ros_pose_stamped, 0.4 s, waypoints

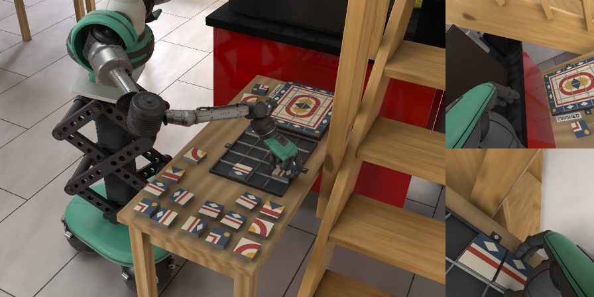R 625 -294 28, 0 0 -100, 94 -33 0, 51, tips 15 12 124, 24 78 126, 6 78 126, -10 43 56, -22 42 50. L 479 275 382, 0 0 -100, -100 0 0, 96, tips 15 12 123, 21 -106 124, 4 -106 125, -13 -107 122, -28 -104 102. Camera 625 -1619 1081, -12 79 -60, 99 15 1
right_pose: {position: {x: 0.6254, y: -0.2938, z: 0.0282}, orientation: {x: -0.815, y: -0.579, z: 0.001, w: 0.000}}
right_gripper: {position: 0.0506}
right_thumb: {thumb_x: 0.0149, thumb_y: 0.0125, thumb_z: 0.1244}
right_index: {index_x: 0.0237, index_y: 0.0782, index_z: 0.1256}
right_middle: {middle_x: 0.0063, middle_y: 0.0779, middle_z: 0.1257}
right_ring: {ring_x: -0.0103, ring_y: 0.0429, ring_z: 0.0556}
right_little: {little_x: -0.0224, little_y: 0.0419, little_z: 0.0504}
left_pose: {position: {x: 0.4785, y: 0.2752, z: 0.3822}, orientation: {x: 0.707, y: -0.707, z: 0.000, w: 0.001}}
left_gripper: {position: 0.0960}
left_thumb: {thumb_x: 0.0151, thumb_y: 0.0120, thumb_z: 0.1231}
left_index: {index_x: 0.0211, index_y: -0.1057, index_z: 0.1242}
left_middle: {middle_x: 0.0040, middle_y: -0.1062, middle_z: 0.1253}
left_ring: {ring_x: -0.0125, ring_y: -0.1069, ring_z: 0.1215}
left_little: {little_x: -0.0281, little_y: -0.1044, little_z: 0.1022}

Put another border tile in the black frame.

right_pose: {position: {x: 0.6251, y: -0.2933, z: 0.0319}, orientation: {x: -0.815, y: -0.579, z: 0.001, w: 0.000}}
right_gripper: {position: 0.0537}
right_thumb: {thumb_x: 0.0149, thumb_y: 0.0112, thumb_z: 0.1244}
right_index: {index_x: 0.0239, index_y: 0.0793, index_z: 0.1256}
right_middle: {middle_x: 0.0065, middle_y: 0.0791, middle_z: 0.1258}
right_ring: {ring_x: -0.0106, ring_y: 0.0422, ring_z: 0.0561}
right_little: {little_x: -0.0220, little_y: 0.0419, little_z: 0.0503}
left_pose: {position: {x: 0.4783, y: 0.2752, z: 0.3822}, orientation: {x: 0.707, y: -0.707, z: 0.000, w: 0.001}}
